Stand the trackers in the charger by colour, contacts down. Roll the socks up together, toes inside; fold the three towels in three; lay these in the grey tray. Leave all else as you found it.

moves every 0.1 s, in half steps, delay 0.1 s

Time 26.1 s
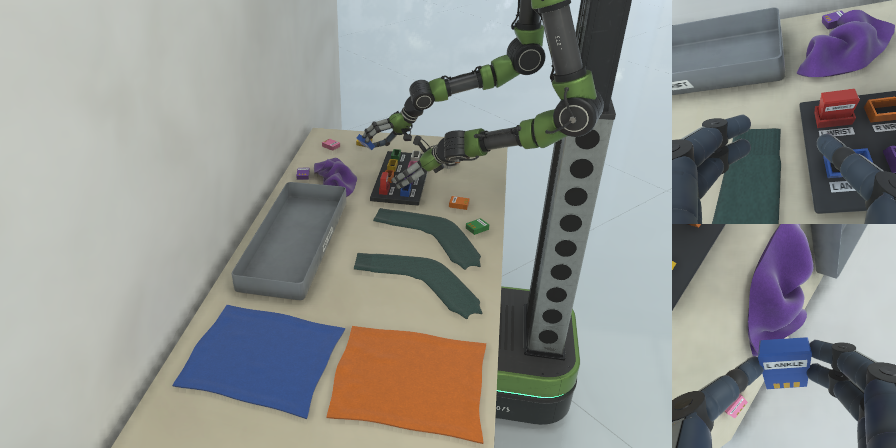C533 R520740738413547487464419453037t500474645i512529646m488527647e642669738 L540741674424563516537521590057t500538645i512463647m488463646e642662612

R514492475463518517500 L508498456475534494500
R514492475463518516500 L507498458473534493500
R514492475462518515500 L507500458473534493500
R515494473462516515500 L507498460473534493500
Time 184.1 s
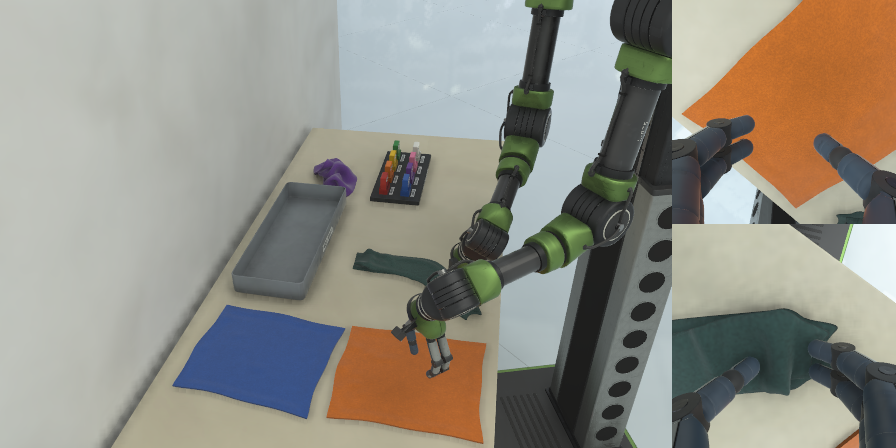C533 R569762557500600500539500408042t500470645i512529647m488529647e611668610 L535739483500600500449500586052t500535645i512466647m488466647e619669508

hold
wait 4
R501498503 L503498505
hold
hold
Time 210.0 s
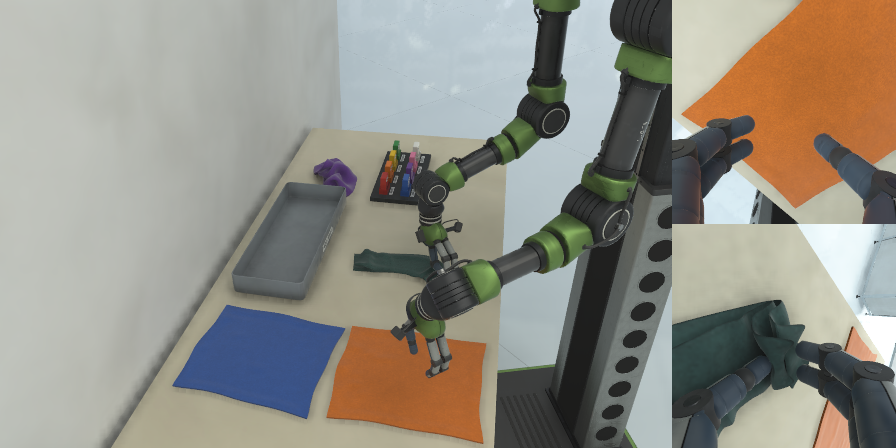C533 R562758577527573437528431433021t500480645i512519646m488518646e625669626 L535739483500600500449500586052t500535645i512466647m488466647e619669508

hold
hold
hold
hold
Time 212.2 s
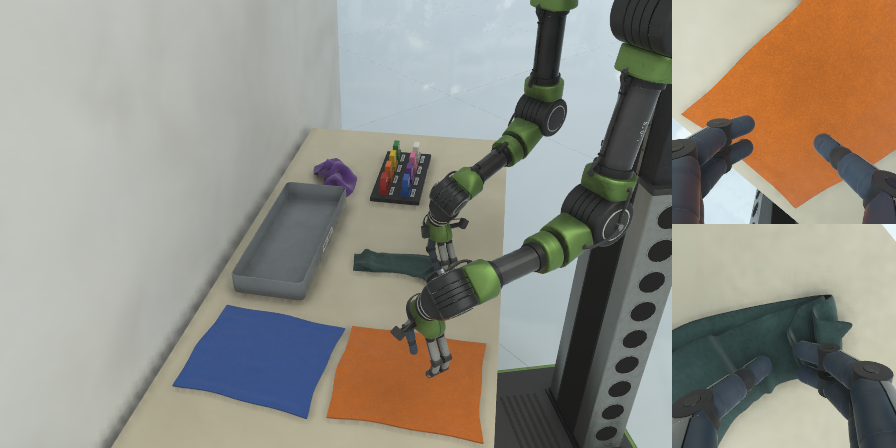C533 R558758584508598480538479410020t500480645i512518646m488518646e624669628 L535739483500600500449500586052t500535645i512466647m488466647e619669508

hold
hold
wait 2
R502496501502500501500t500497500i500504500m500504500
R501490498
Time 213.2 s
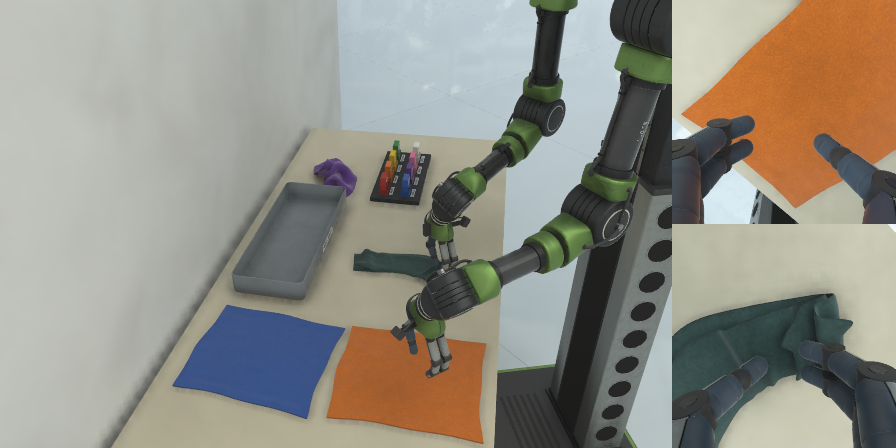C533 R558755583505599488539487409028t500477645i512521646m488522646e624669628 L535739483500600500449500586052t500535645i512466647m488466647e619669508

R516472463517500507500
R520480458517500507500
R521490454517500506500
R521498454518500508500
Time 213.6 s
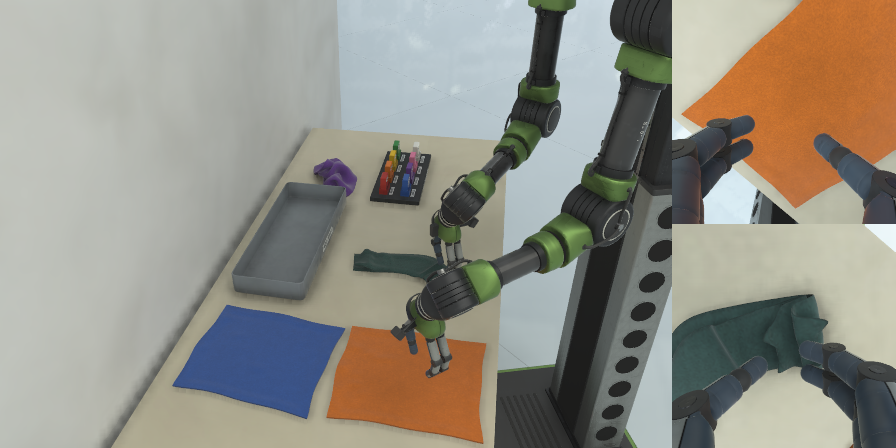C533 R561751578501600498539497408028t500477645i512522646m488522646e621669626 L535739483500600500449500586052t500535645i512466647m488466647e619669508

R520508456520500509500
R519518460524500510500
R516524471526500510500
R509528484530500512500
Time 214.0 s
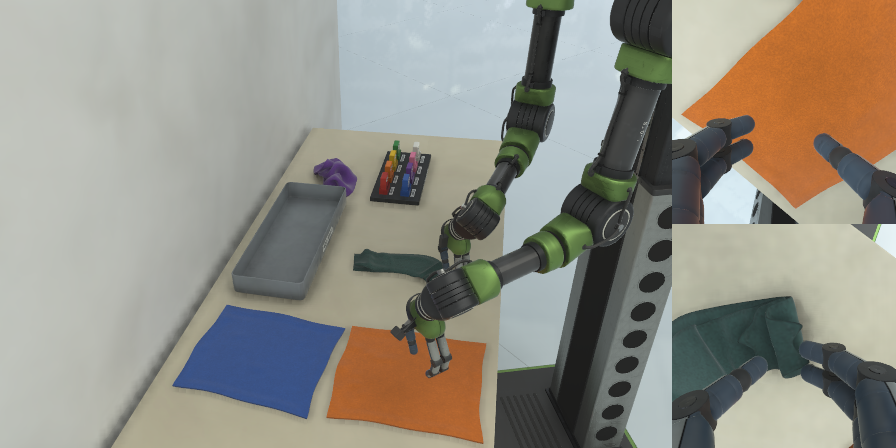C533 R564753571496599510539511408028t500477645i512522646m488522646e616669619 L535739483500600500449500586052t500535645i512466647m488466647e619669508

R505532491530500512500
R503534497528500511500
R503532499522500509500
R502526501515500507500
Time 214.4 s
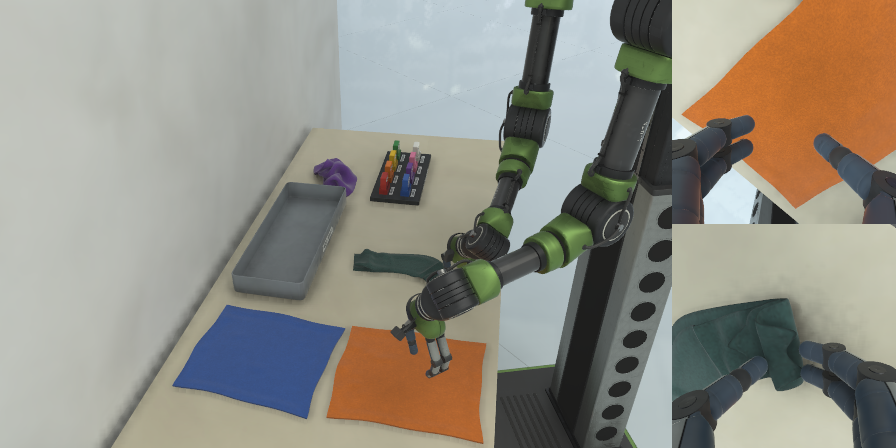C533 R564758569489596526537528412028t500477645i512522646m488522646e611668608 L535739483500600500449500586052t500535645i512466647m488466647e619669508

R502518501
R501512503504500501500
hold
R503504503
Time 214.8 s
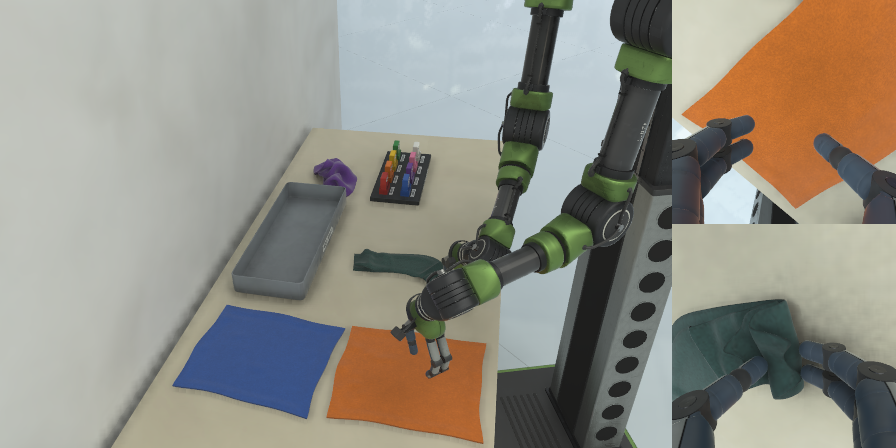C533 R564761569487594531536534413028t500477645i512522646m488522646e608666602 L535739483500600500449500586052t500535645i512466647m488466647e619669508

hold
R502500501
hold
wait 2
R501500504496500501500
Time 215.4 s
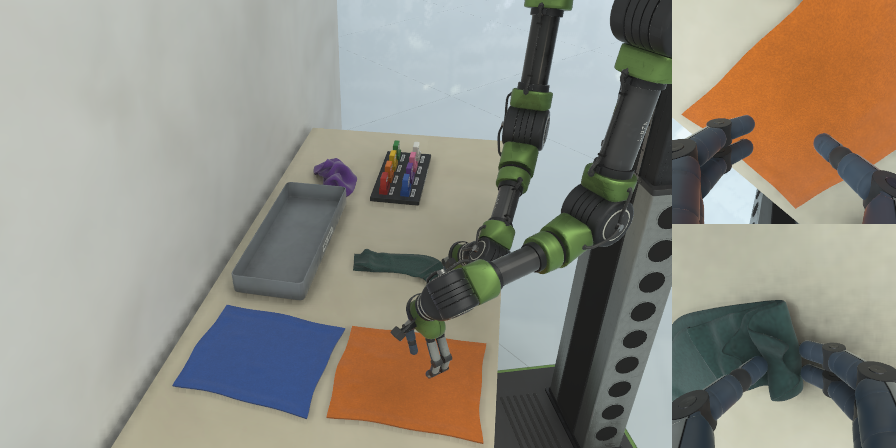C533 R564762569487594532537534413028t500477645i512522646m488522646e608666601 L535739483500600500449500586052t500535645i512466647m488466647e619669508

R501500504492500499500
R500502506489500496500
R500502506487500496500
R500502506487500494500
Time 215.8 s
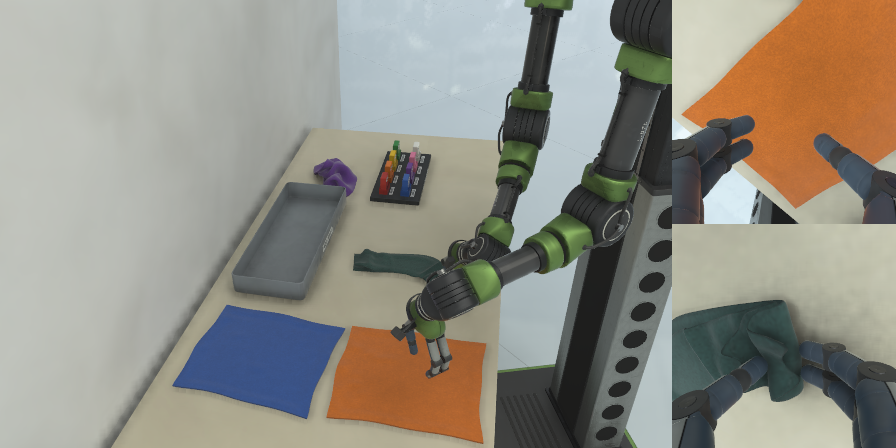C533 R564762570488595528537530412028t500477645i512522646m488522646e609667603 L535739483500600500449500586052t500535645i512466647m488466647e619669508

R501500504489500496500
R503500505490500497500
R501500503
hold
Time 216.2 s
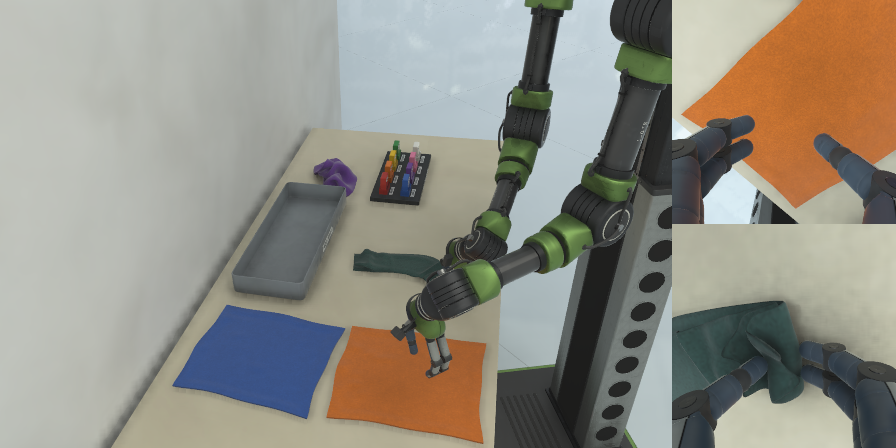C533 R564762570491597521538523410028t500477645i512522646m488522646e610668608 L535739483500600500449500586052t500535645i512466647m488466647e619669508

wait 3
Rt500505500i500496500m500496500
hold
R501500504499500497500t500505500i500496500m500496500
Rt500505500i500495500m500495500
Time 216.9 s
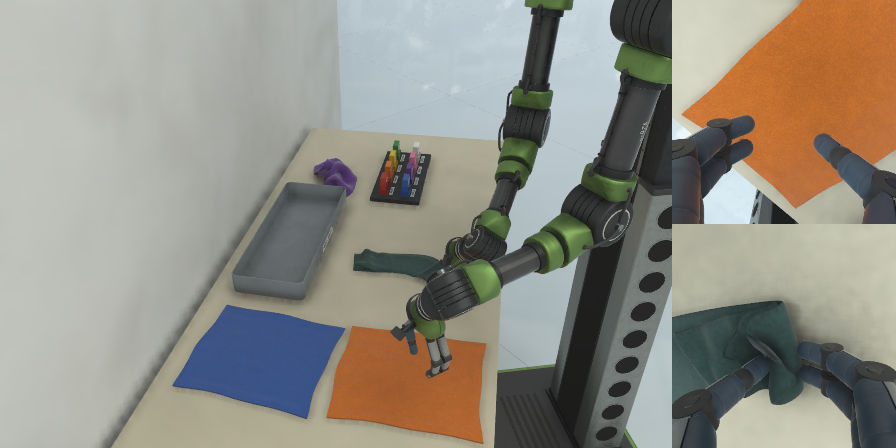C533 R564762570491597521538523410022t500480645i512519646m488519646e610668608 L535739483500600500449500586052t500535645i512466647m488466647e619669508

R500498506497500497500t500505500
R500498506496500499500t500505500i500495500m500495500
R499498508t500505500i500495500m500495500
R498498506496500499500t500505500i500495500m500495500
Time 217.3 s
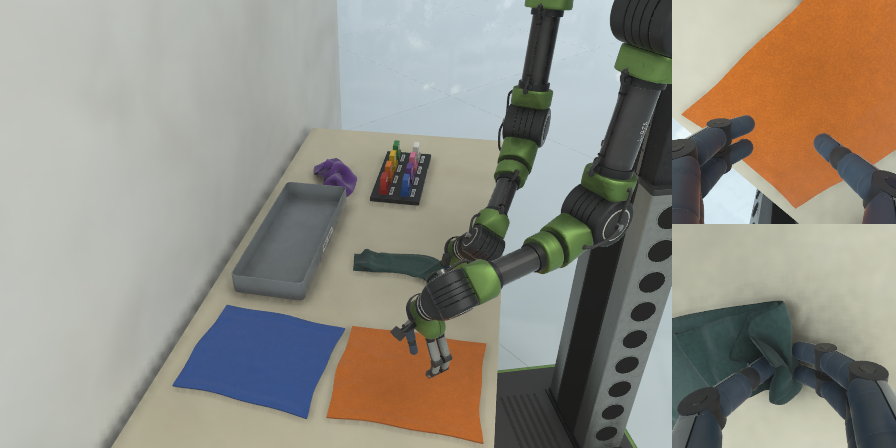C533 R564762571492598520538521410014t500485646i512515647m488516647e611668609 L535739483500600500449500586052t500535645i512466647m488466647e619669508

R500500506t500506500i500495500m500495500
R500500506496500499500t500506500i500495500m500494500
R500500506t500507499i500494499m500494499
R500498506t500502499i500493499m500493499
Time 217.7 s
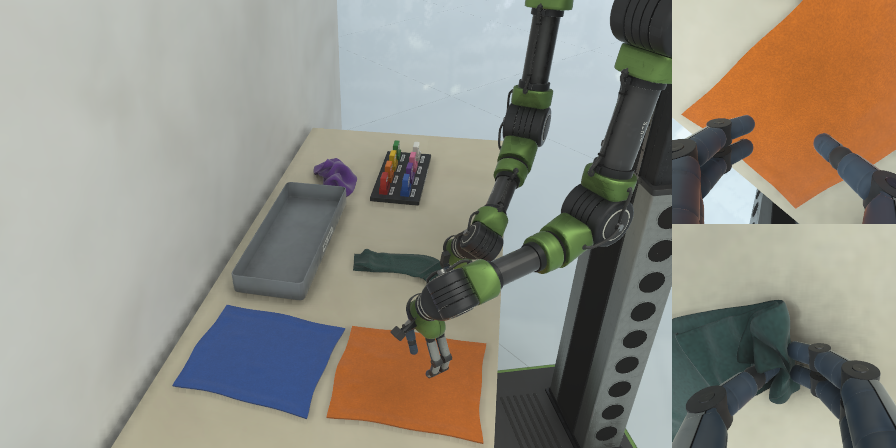C533 R564762571493598518538519409006t500489647i512511647m488512648e611668611 L535739483500600500449500586052t500535645i512466647m488466647e619669508

R500500506498500499500i500492499m500492499
R501500504i500492499m500497499
Ri500492498
Rt500508497i500495497m500494497
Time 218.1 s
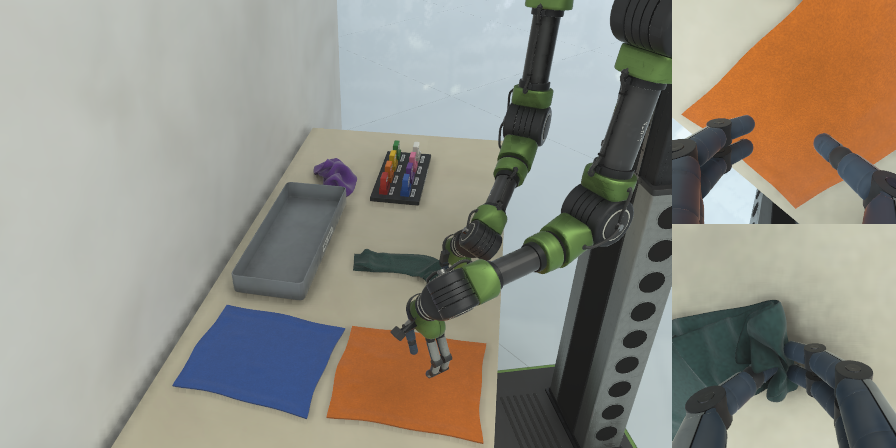C533 R563762572493598517538518409005t500487647i512508648m488509648e612668612 L535739483500600500449500586052t500535645i512466647m488466647e619669508

Rt500512495i500492496m500490496
Rt500517492i500489494m500486494
Rt500518492i500487494m500486494
Rt500517492
hold
R501496503498500499500
R501492503496500501500
R501486503490500497500
R501478504483500494500
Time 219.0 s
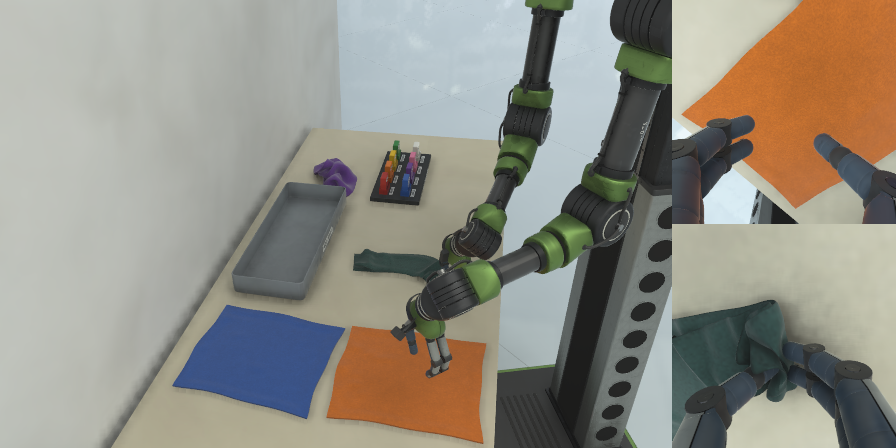C533 R563762572494599516538517409003t500488646i512507647m488508647e612669613 L535739483500600500449500586052t500535645i512466647m488466647e619669508

R498472506476500490500
R497470510470500488500
R496472513468500488500
R496474518466500487500
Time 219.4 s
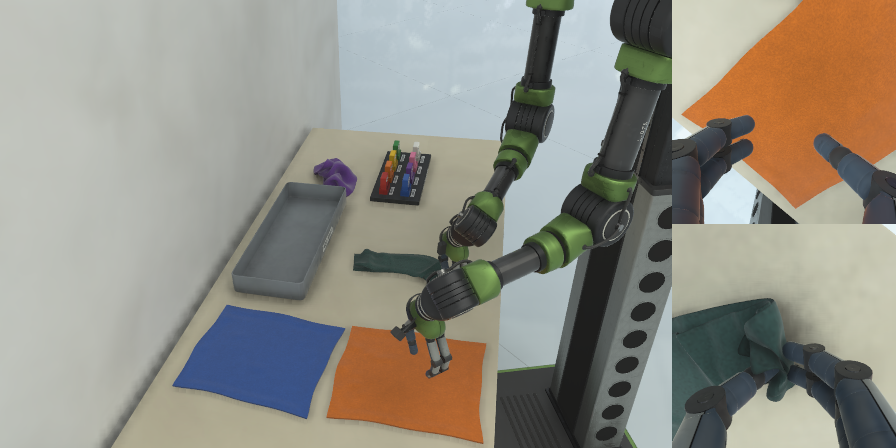C533 R563758572498600504539504408003t500488646i512507647m488508647e616669620 L535739483500600500449500586052t500535645i512466647m488466647e619669508

R494478519466500487500
R493482521466500487500
R491486520466500487500
R493490523466500487500
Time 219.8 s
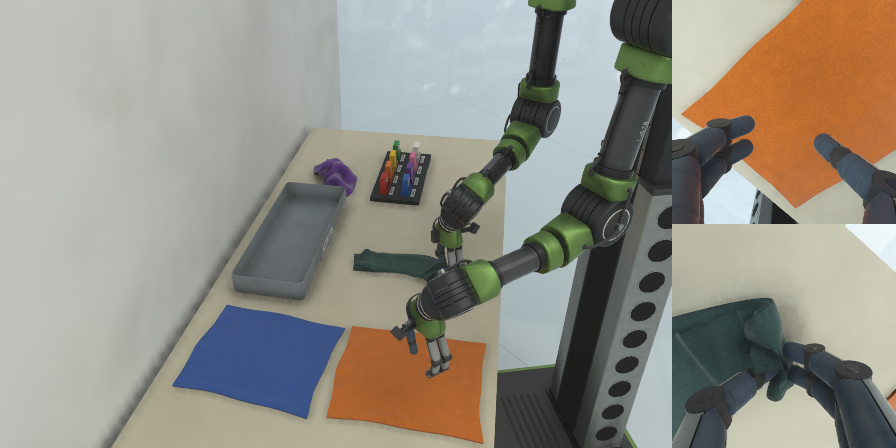C533 R562754575506599485538484409002t500489646i512507648m488508647e621669627 L535739483500600500449500586052t500535645i512466647m488466647e619669508

R493494523464500486500
R492498525464500486500
R492500525464500486500t500516493
R490500526466500489500
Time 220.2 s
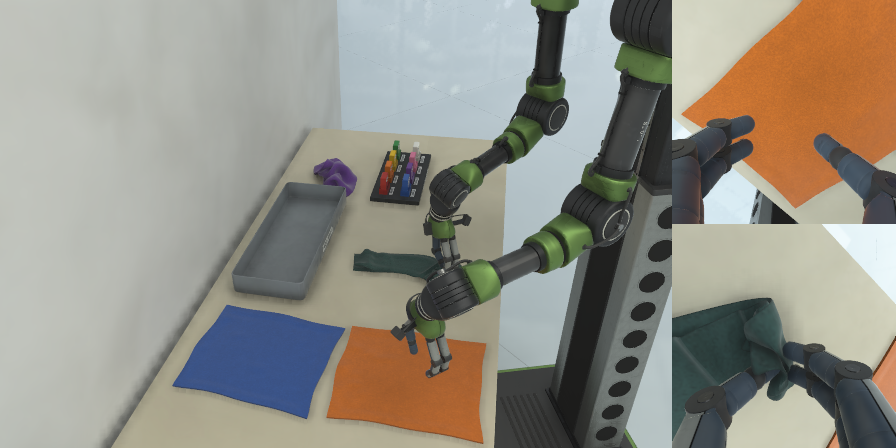C533 R561753578514593466536463414002t500489646i512508648m488508647e626669629 L535739483500600500449500586052t500535645i512466647m488466647e619669508

R490500526466500487500
R491502527466500487500
R492506525466500487500
R492512525466500487500
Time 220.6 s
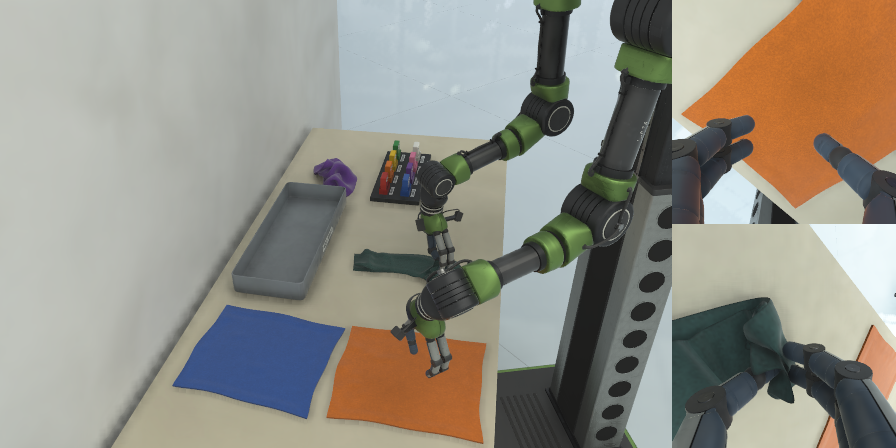C533 R559753582521583449532444423002t500489646i512507648m488508647e628669628 L535739483500600500449500586052t500535645i512466647m488466647e619669508

R493516523468500488500
R493520521472500489500
R494518517478500491500
R496514511483500493500
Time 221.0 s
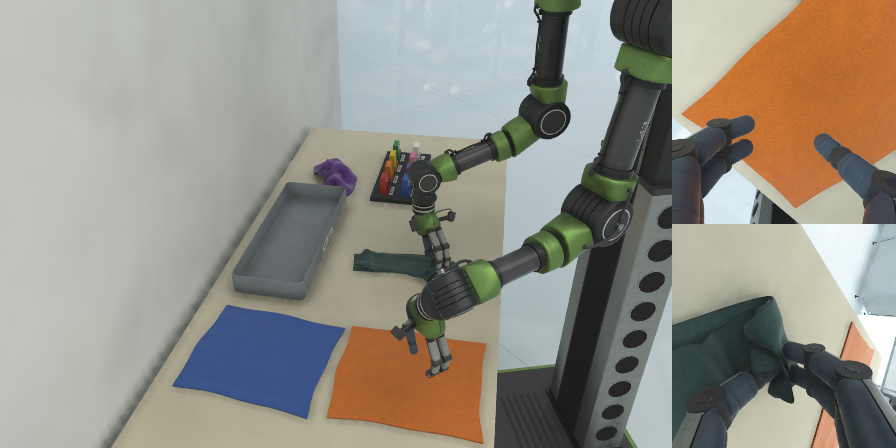C533 R558755585527570434527429435001t500490646i512508648m488508647e625669625 L535739483500600500449500586052t500535645i512466647m488466647e619669508

R498508508
R501504504
hold
R502500501
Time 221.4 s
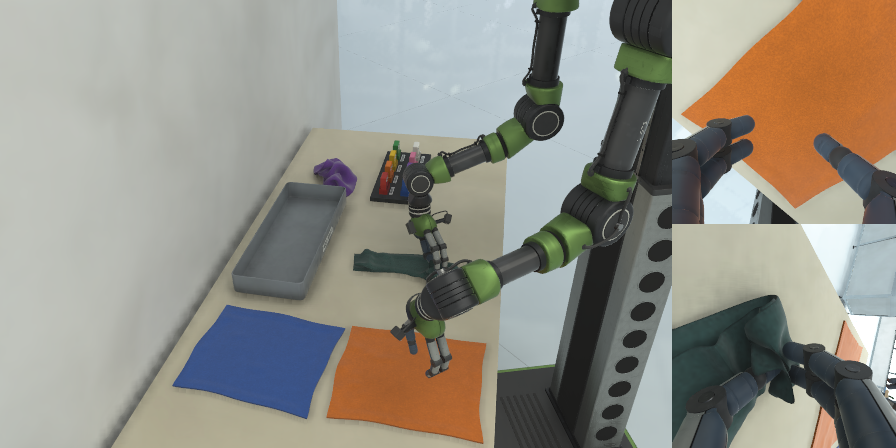C533 R557757586530564429525423441001t500490646i512508648m488508647e622669624 L535739483500600500449500586052t500535645i512466647m488466647e619669508

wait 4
Rt500509496i500493496m500493496
R502500501502500501500t500498498i500503498m500503498
R502498501504500501500t500491500i500510499m500510499
R502498501506500502500t500490500i500511499m500511499
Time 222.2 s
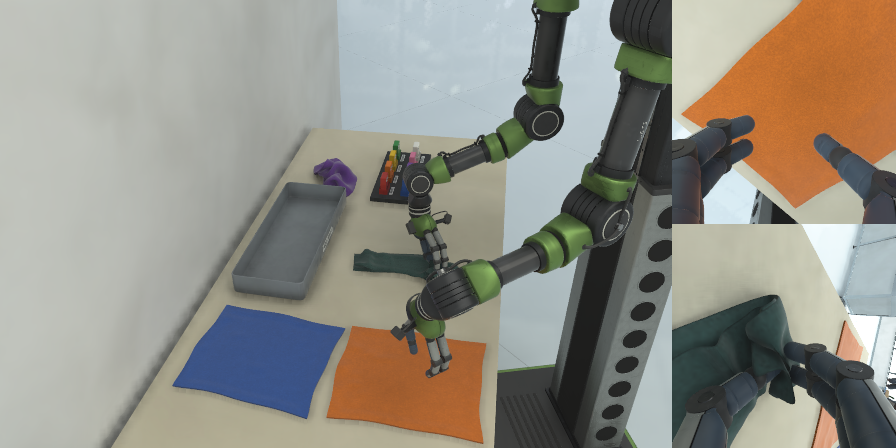C533 R557757586529565430525424440003t500489645i512509647m488509647e622669624 L535739483500600500449500586052t500535645i512466647m488466647e619669508

R502498501507500504500t500491501m500509501
R502498501507500504500t500496500i500504500m500504500
R502500501507500504500t500499500
R501498503508500502500
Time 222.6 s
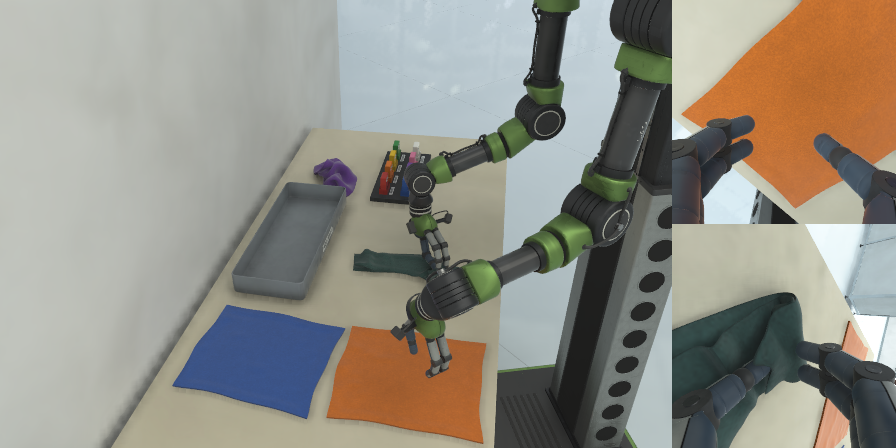C533 R557757586528568432526426438023t500479645i512519646m488519646e623669625 L535739483500600500449500586052t500535645i512466647m488466647e619669508

R502498501508500502500t500501500
hold
R502500501504500501500
hold
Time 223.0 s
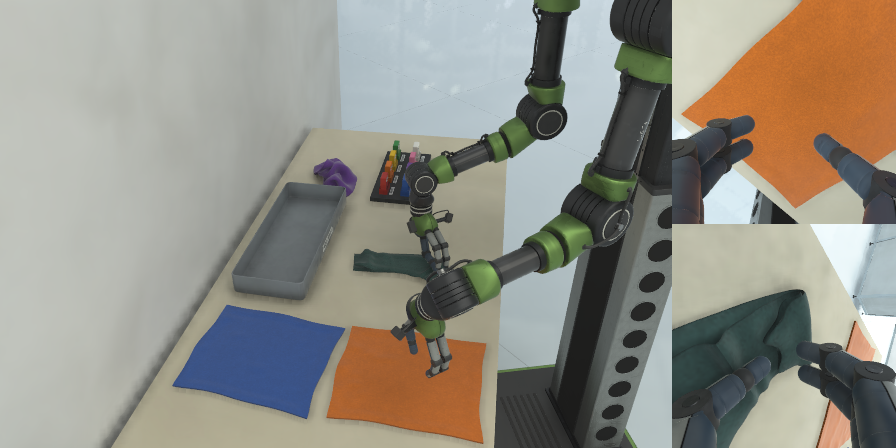C533 R557757586527571435527429435022t500480645i512519646m488519646e624669625 L535739483500600500449500586052t500535645i512466647m488466647e619669508

hold
hold
hold
R501498503503500503500
R501498503507500504500
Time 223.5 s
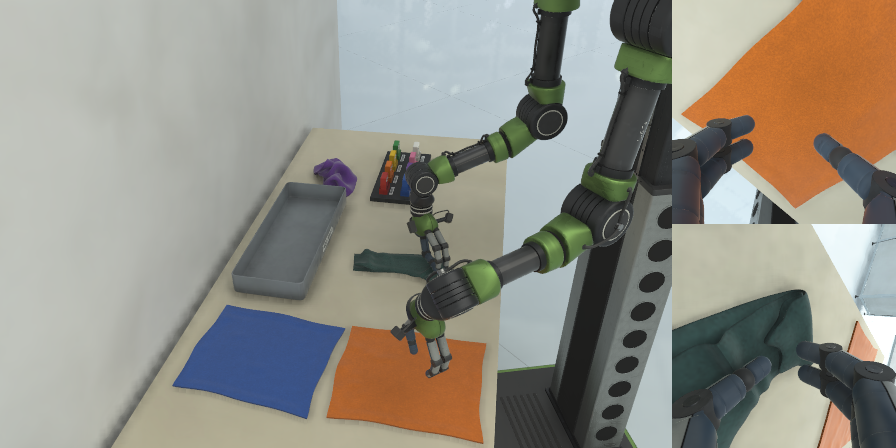C533 R557757586527571436528430434022t500480645i512519646m488519646e624669625 L535739483500600500449500586052t500535645i512466647m488466647e619669508

R501498504513500506500
R498496508518500508500
R497496510524500510500
R496496511527500513500
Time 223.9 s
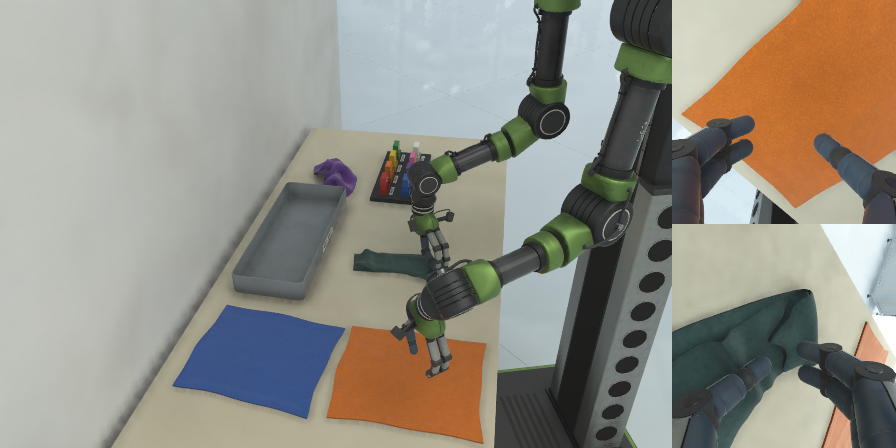C533 R557757588525577441530436429022t500480645i512519646m488519646e626669626 L535739483500600500449500586052t500535645i512466647m488466647e619669508

R498496512529500514500
R498496512531500514500
R496496513531500514500
R496494513531500514500
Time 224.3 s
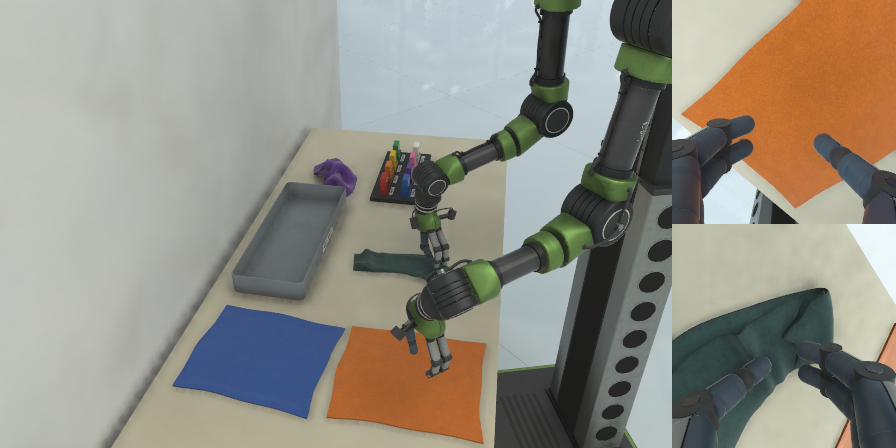C533 R556757590518588455534452419022t500480645i512519646m488519646e628669627 L535739483500600500449500586052t500535645i512466647m488466647e619669508

R496492513532500512500
R496492513532500512500
R497490510529500514500
R498490508529500514500
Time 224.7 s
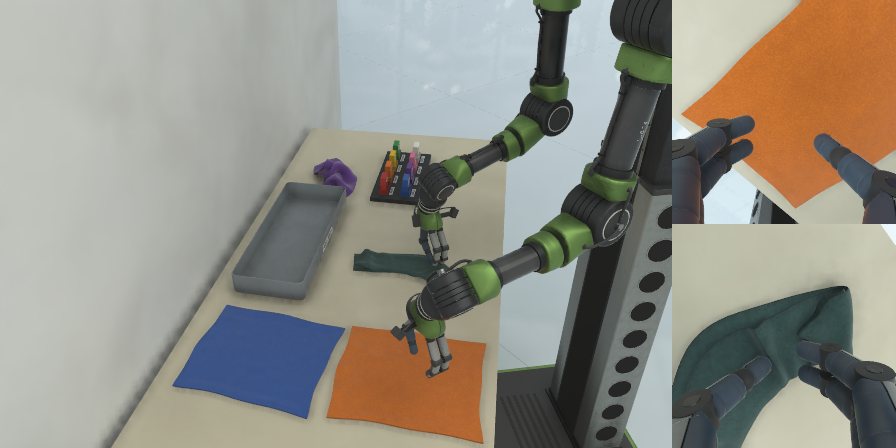C533 R555756592512595472537470412022t500480645i512519646m488519646e628669628 L535739483500600500449500586052t500535645i512466647m488466647e619669508

R499486504529498514500
R499484502532496512500
R501480498528494511500
R501480498526492510500
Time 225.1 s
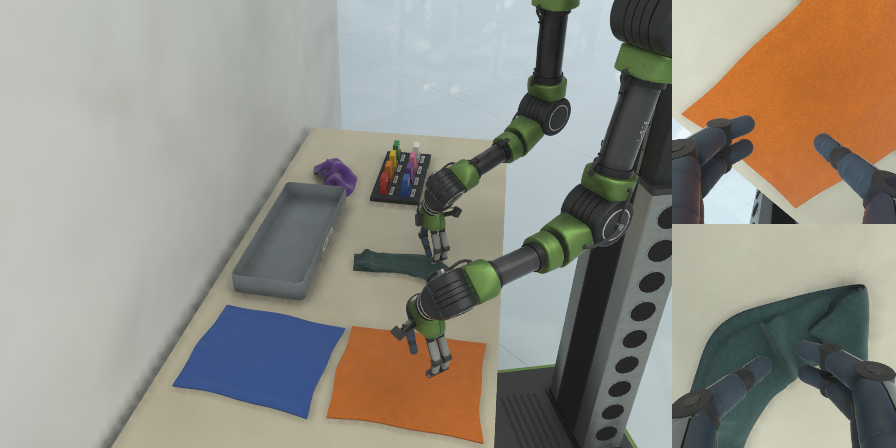C533 R554754593505599489540488409022t500480645i512519646m488519646e627669629 L535739483500600500449500586052t500535645i512466647m488466647e619669508

R501484498518494508500
R501488498513494506500
hold
R502496501
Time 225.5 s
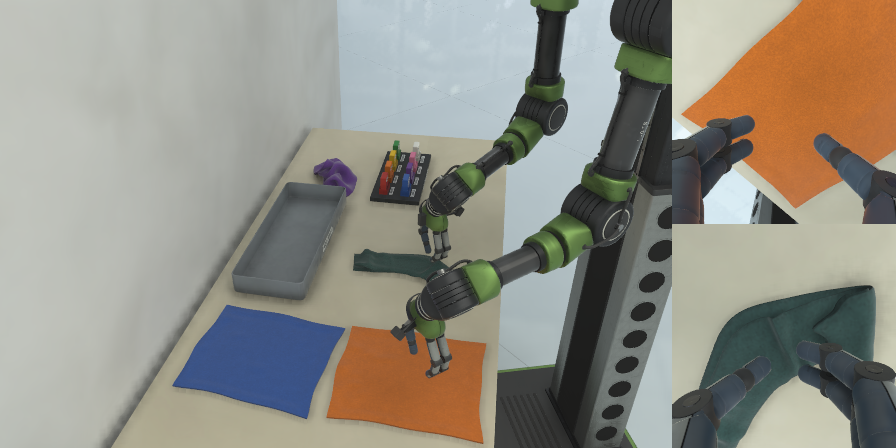C533 R554752593500600499543499410022t500480645i512519646m488519646e625669629 L535739483500600500449500586052t500535645i512466647m488466647e619669508

hold
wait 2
R505498497502500501500t500496500i500504500m500504500
R509498492504498501500
R515498480507494504500
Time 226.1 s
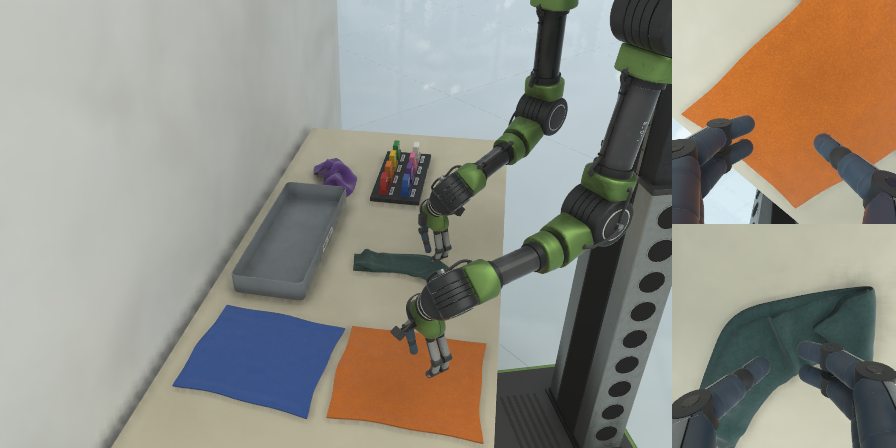C533 R554751593500600501544501410026t500478645i512521646m488521646e625669629 L535739483500600500449500586052t500535645i512466647m488466647e619669508

R524498464511492506500
R535498444514490509500
R544500430518490510500
R547508425520492511500
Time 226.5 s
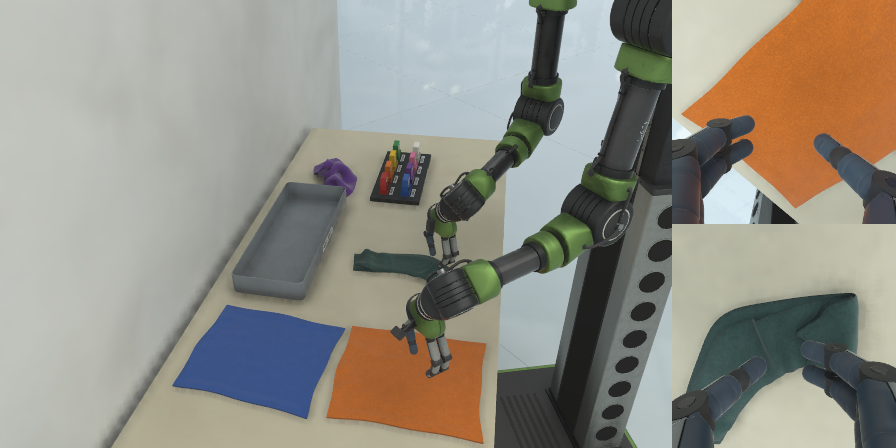C533 R558751586496600507548508413030t500476645i512523646m488523646e623669629 L535739483500600500449500586052t500535645i512466647m488466647e619669508

R546516429518494510500
R539524439514496509500
R530532453509498505500
R520538471
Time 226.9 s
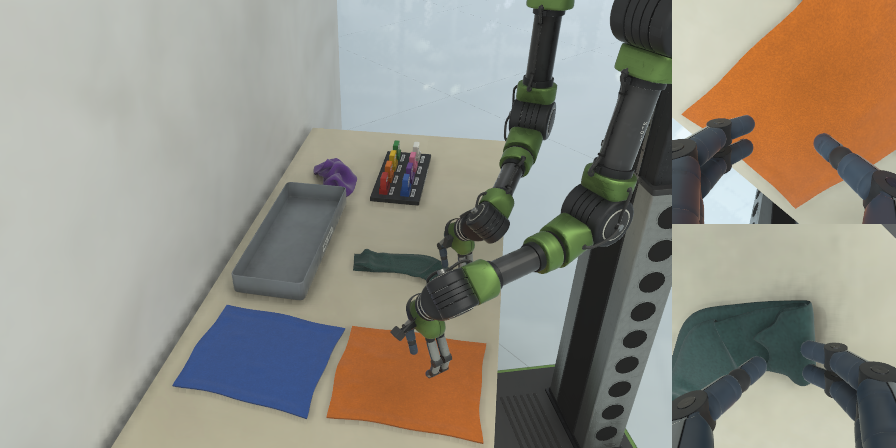C533 R565754575489598517550520416030t500476645i512523646m488523646e618669622 L535739483500600500449500586052t500535645i512466647m488466647e619669508

R511538487
R506534496
R503528499
R502520501
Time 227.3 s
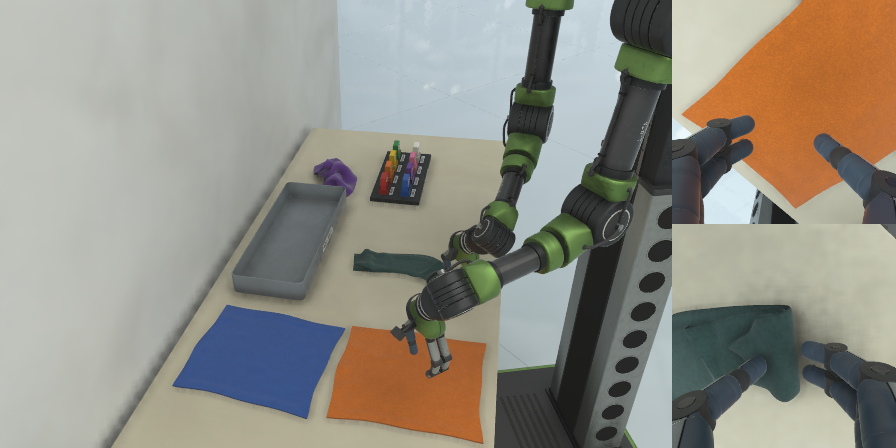C533 R566760572489598518550521416030t500476645i512523646m488523646e615669616 L535739483500600500449500586052t500535645i512466647m488466647e619669508

R502514501
hold
hold
hold
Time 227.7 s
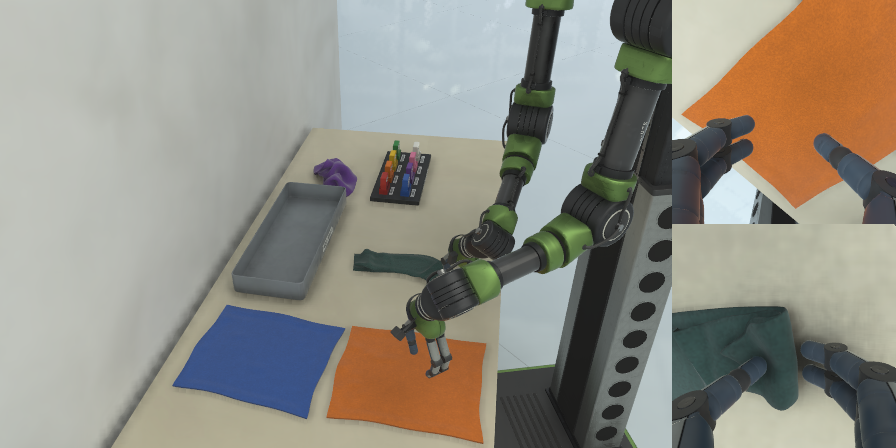C533 R566763572489598518550521416030t500476645i512523646m488523646e614669615 L535739483500600500449500586052t500535645i512466647m488466647e619669508

R501500503
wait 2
Rt500505500i500496500m500496500
R501500504
R498500506i500496500
R497498510t500505500i500496500m500496500
R497498510t500505500i500496500
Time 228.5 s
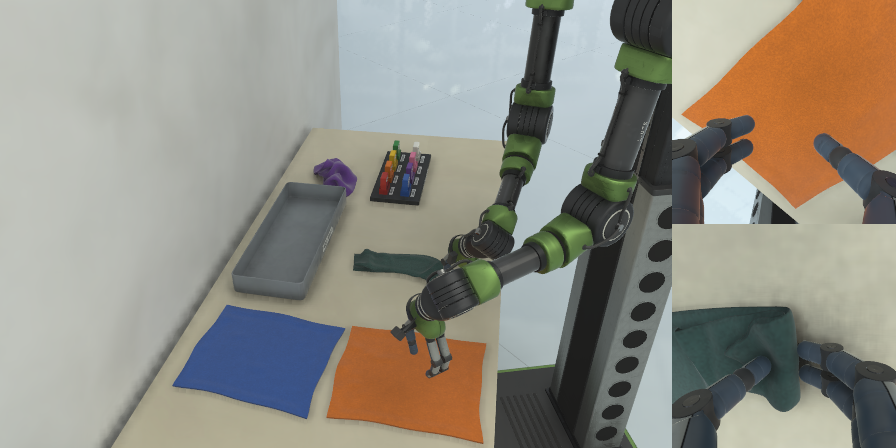C533 R566763573489598518550521416022t500480645i512520646m488520646e614669615 L535739483500600500449500586052t500535645i512466647m488466647e619669508

R497500510t500505500i500496500m500496500
R498500508t500505500i500496500m500496500
R498500508t500505500i500495500m500496500
Rt500505500i500495500m500496500
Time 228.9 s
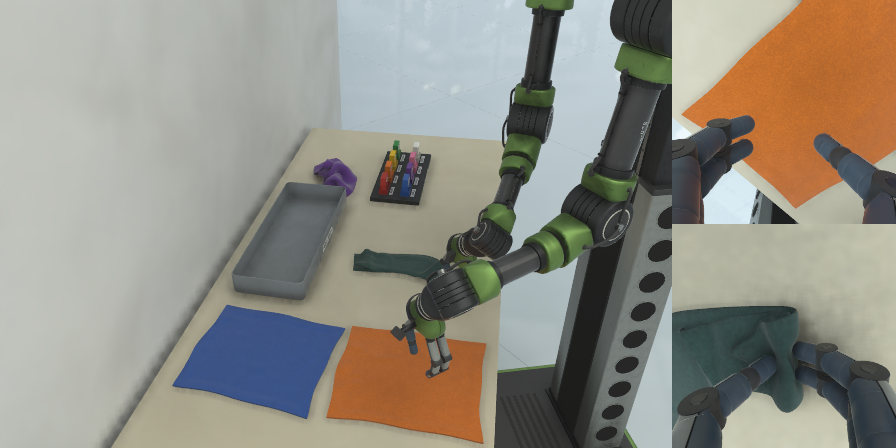C533 R565763574489598518550521416013t500485646i512515646m488516646e614669616 L535739483500600500449500586052t500535645i512466647m488466647e619669508

Rt500505500i500495500m500496500
Rt500506500i500495500m500496500
Rt500506499i500494499m500495500
Rt500502499i500494499m500495500
Ri500493499m500494500
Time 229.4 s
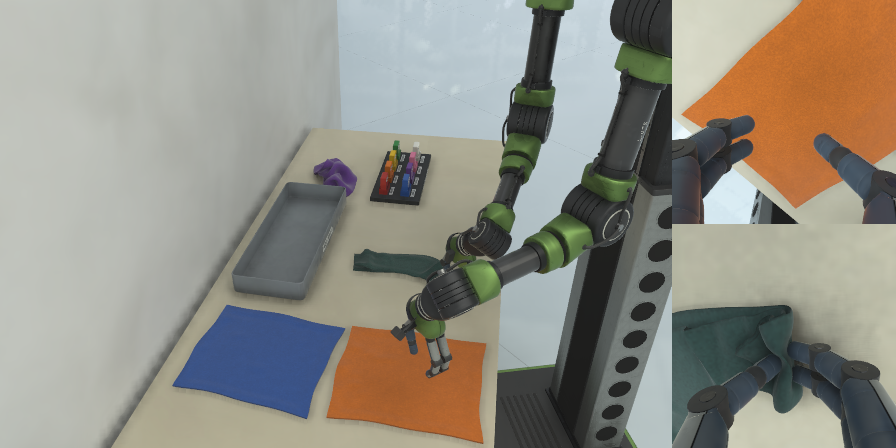C533 R565762574489598518550521416005t500489647i512511647m488512647e615669616 L535739483500600500449500586052t500535645i512466647m488466647e619669508

Ri500493499m500494499
Ri500493499m500493499
Ri500492499m500493499
Ri500494499m500493499
Ri500496499m500495499
Rt500510496i500492496m500494497
Rt500515494i500488494m500490495
R501498503t500518492i500486493m500488494
R501494504499500497500
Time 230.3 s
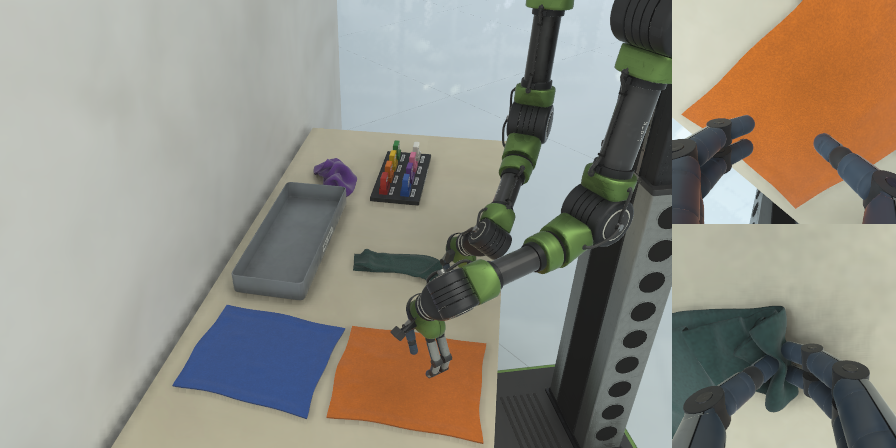C533 R565762574489598518550521416002t500487647i512506648m488506647e615669616 L535739483500600500449500586052t500535645i512466647m488466647e619669508

R498484506495498496500
R494472511490496493500
R488462517484494491500
R484458524477490486500
